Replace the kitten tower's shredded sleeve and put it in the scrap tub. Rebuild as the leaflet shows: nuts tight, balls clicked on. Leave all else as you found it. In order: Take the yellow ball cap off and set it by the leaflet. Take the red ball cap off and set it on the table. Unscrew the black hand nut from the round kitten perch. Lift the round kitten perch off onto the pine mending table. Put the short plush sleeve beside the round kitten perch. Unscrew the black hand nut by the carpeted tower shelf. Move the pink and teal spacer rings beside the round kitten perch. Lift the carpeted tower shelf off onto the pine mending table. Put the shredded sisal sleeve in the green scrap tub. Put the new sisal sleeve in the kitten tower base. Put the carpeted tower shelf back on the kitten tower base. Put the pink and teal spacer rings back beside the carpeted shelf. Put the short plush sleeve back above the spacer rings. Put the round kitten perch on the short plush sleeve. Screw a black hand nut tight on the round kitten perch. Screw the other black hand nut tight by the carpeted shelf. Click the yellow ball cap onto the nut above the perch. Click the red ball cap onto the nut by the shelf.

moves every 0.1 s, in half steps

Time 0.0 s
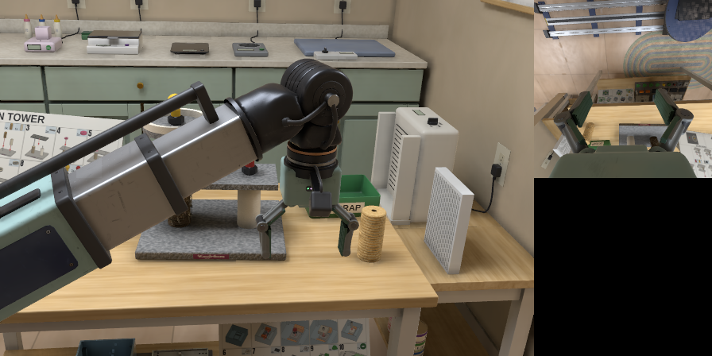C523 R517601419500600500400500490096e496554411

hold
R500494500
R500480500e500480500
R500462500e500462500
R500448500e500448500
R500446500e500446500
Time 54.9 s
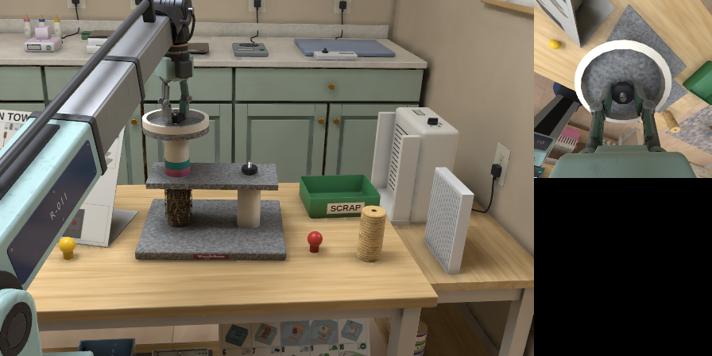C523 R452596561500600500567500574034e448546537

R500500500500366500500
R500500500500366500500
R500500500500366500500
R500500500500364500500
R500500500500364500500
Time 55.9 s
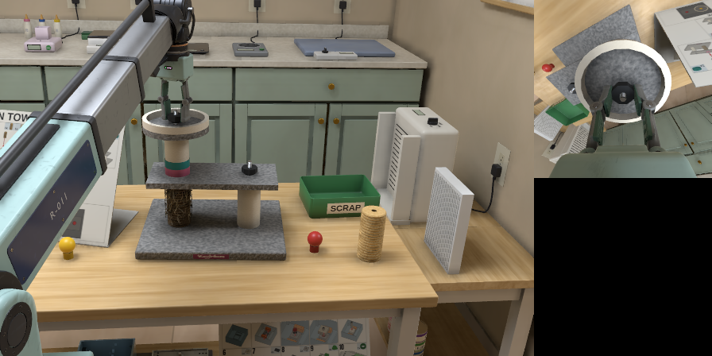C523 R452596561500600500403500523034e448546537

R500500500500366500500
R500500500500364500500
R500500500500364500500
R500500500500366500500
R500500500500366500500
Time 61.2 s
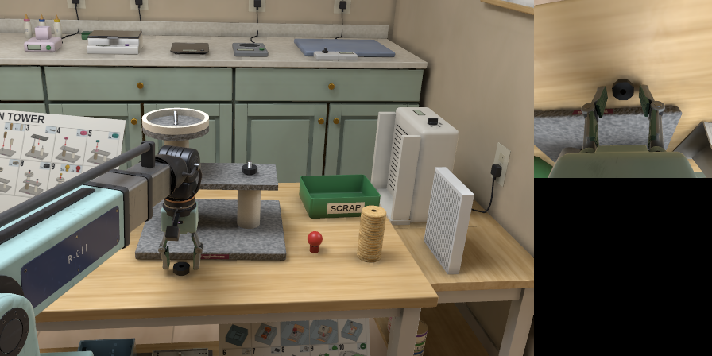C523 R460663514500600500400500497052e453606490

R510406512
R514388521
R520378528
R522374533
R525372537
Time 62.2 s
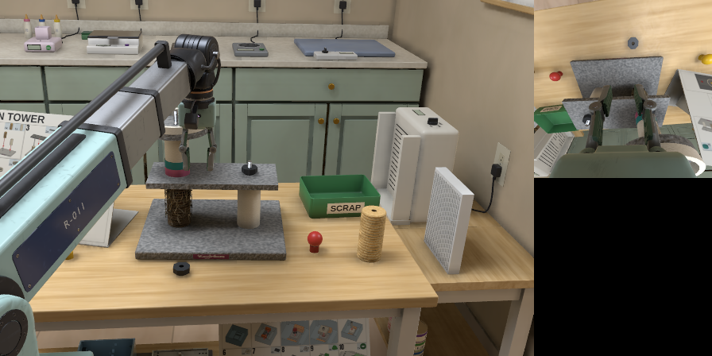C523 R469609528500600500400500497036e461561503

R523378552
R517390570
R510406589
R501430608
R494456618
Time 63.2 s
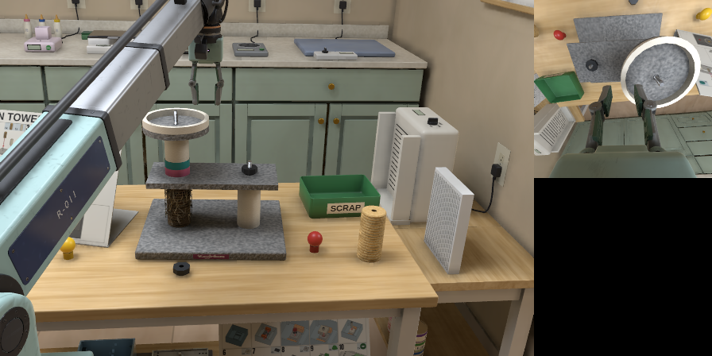C523 R470586561500600500400500497036e464537538

hold
hold
hold
R500516500
R500532500
R500544500
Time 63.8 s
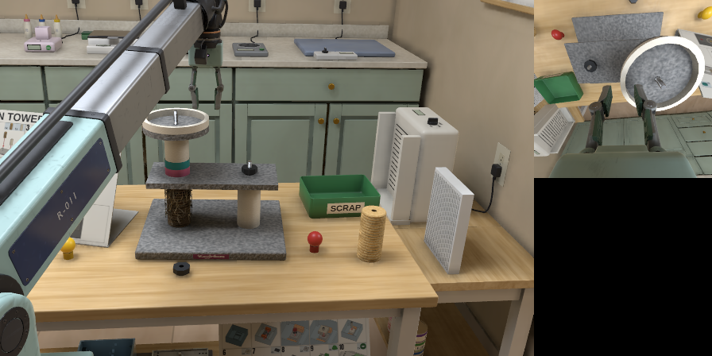C523 R470590561500600500400500497036e464540538

R500544500
R500540500
R500536500
R500524500
hold
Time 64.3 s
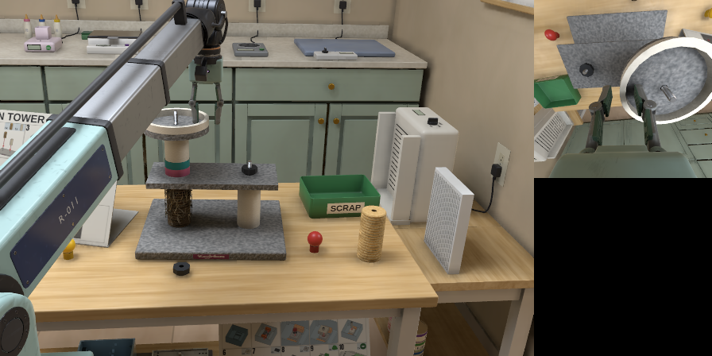C523 R470598561500600500400500497036e464547538

hold
R500500500500500500464
hold
hold
hold
hold
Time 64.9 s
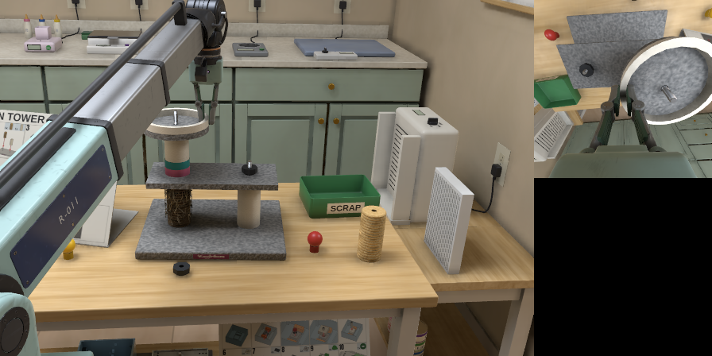C523 R470598561500600500400500497010e464547538

hold
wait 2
R500476500
R500450500
R500416500
R499396496
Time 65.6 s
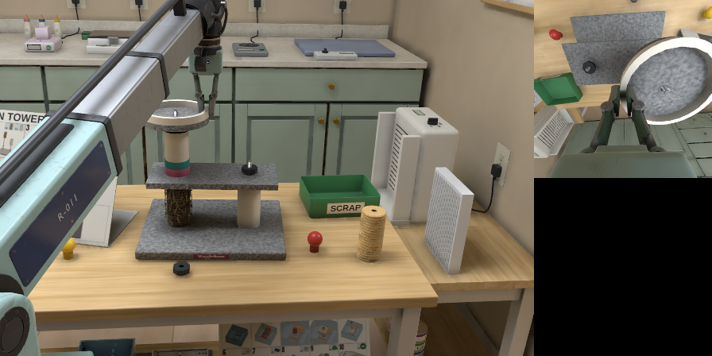C523 R470591561500600500400500497010e464541538

R492388486
R482394466
R463420436
R450456410
R445506401
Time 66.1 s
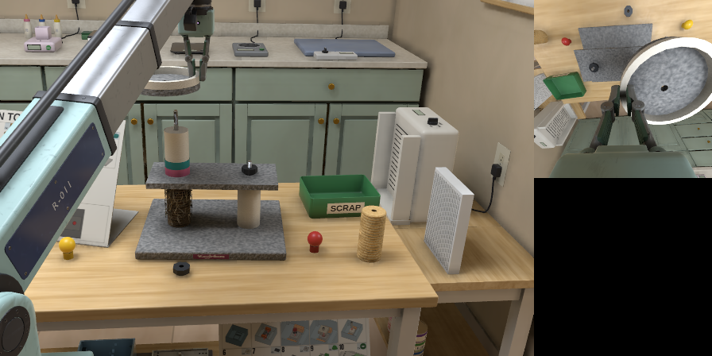C523 R465571552500600500400500497010e459523529

R449548406
R458584423
R463604436
R467612443
R470614446
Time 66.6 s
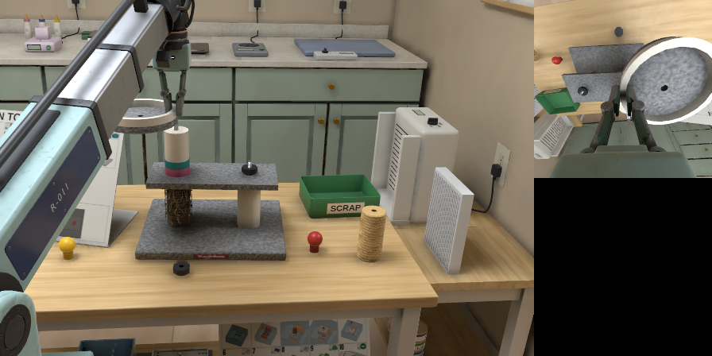C523 R455588534501600500400501497010e450540511

R470614446
R470614446
R470614446
R470614446
R470614444
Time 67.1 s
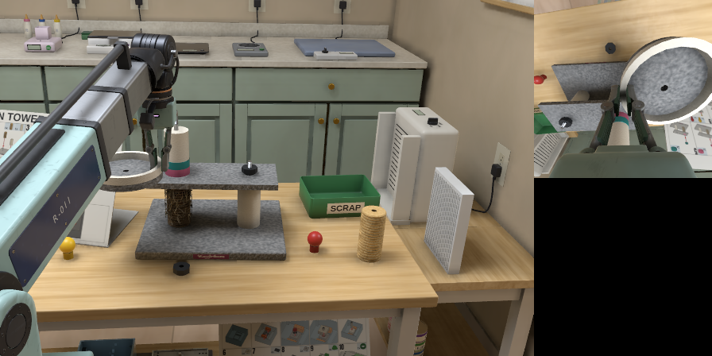C523 R448614522501600500400501497010e444563498

R470614444
R470612444
R470612446
R470614446
R471614450
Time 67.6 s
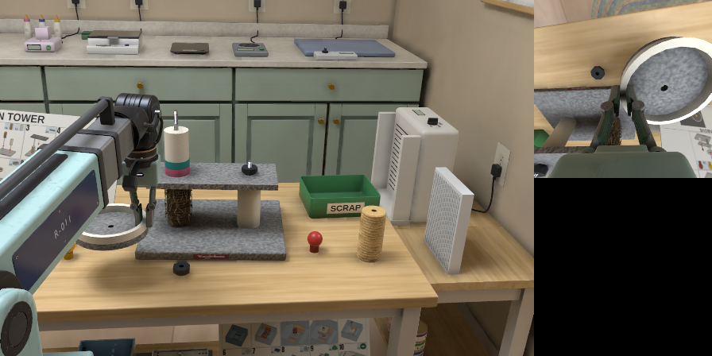C523 R442640510501600500400501497010e438585485

R476608457
R483600469
R491582482
R495564491
R499536496
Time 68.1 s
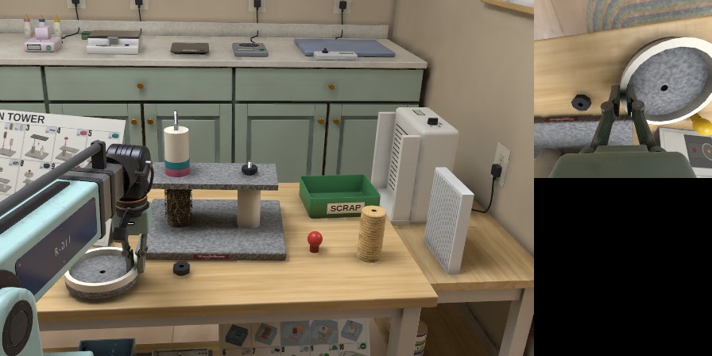C523 R438662503500600500400500497009e434603479

hold
R500502500
hold
hold
R500500500500500500527
hold
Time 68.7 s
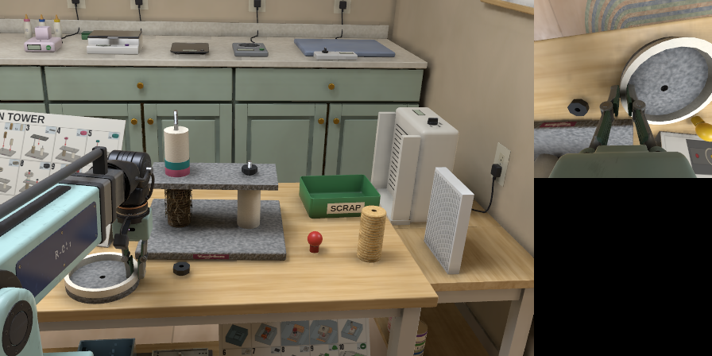C523 R438664503500600500400500497019e435604479

hold
hold
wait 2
R501488502
R501464504
R504434513500500500540
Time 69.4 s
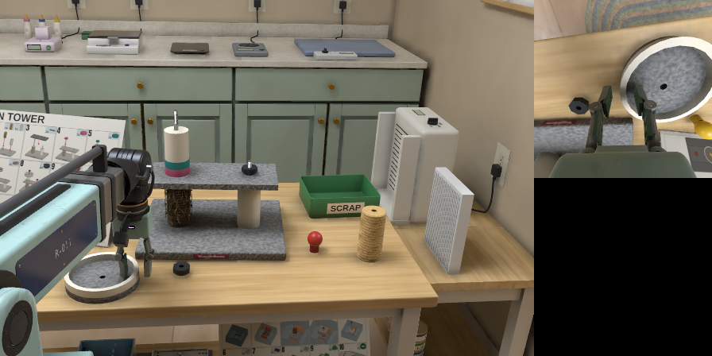C523 R438662503500600500400500497037e435603479

R508408529
R512396549
R516390566
R520392578
R521394583
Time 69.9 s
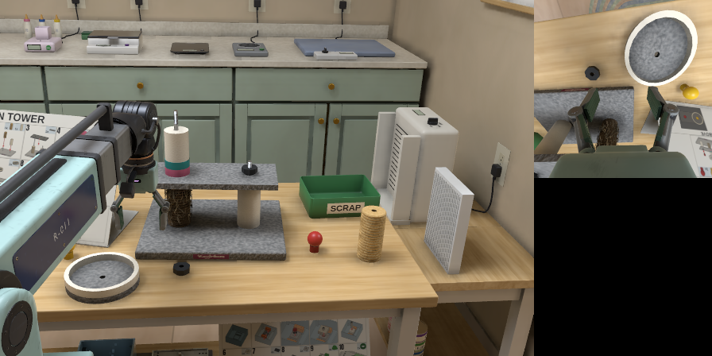C523 R441639514500600500400500497077e437584489

R522396587
R521396590
R521398592
R521400592
R524402593
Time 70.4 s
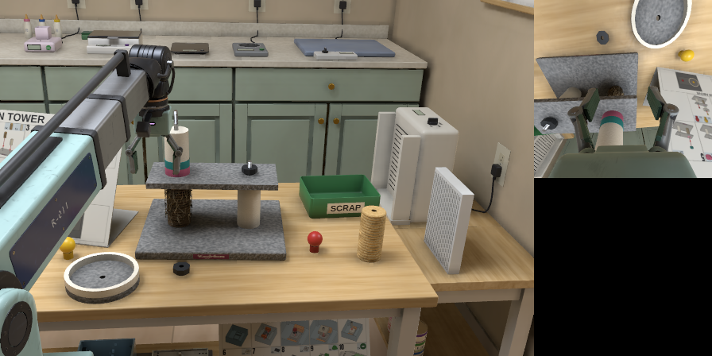C523 R446616534500600500400500497077e442564509

R525404597
R525408597
R523412597
R522424585
R517440568
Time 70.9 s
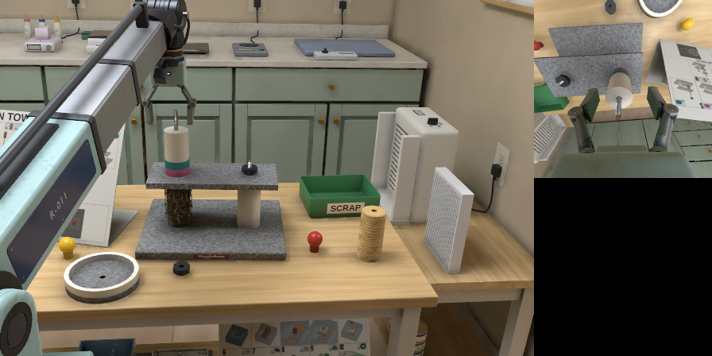C523 R451596555500600500400500497077e447546531

R512462544
R506480523
hold
hold
hold
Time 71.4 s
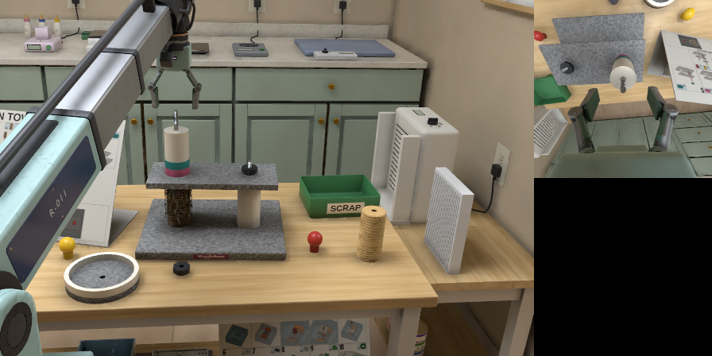C523 R453591561500600500400500497077e449541537

R500520500
R500540500
R500562500
R500570500
R500568500
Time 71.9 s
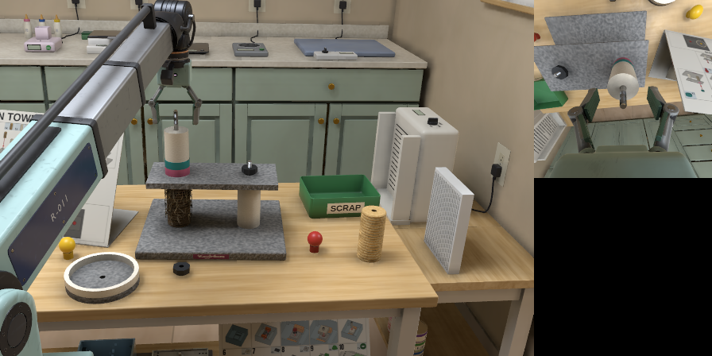C523 R453602561500600500400500497077e448549537

R500560500
R500550500
R500540500
R500526500
hold
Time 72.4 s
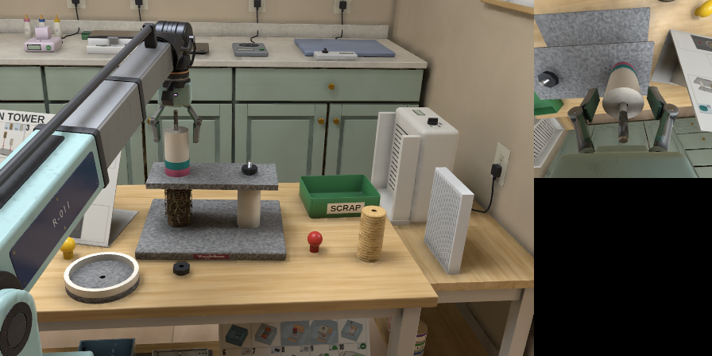C523 R453611561500600500400500497077e448559536

hold
R500498500500500500460
R500500500500500500460
R500500500500500500460
R500500500500500500460
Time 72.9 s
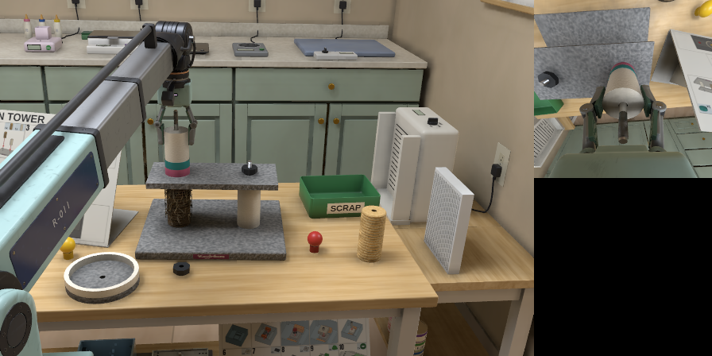C523 R452611560500600500400500497055e448559536

R500500500500500500490
R500500500500500500490
R500500500500500500490
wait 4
R500476500
R500450500
R500418500
R500400500
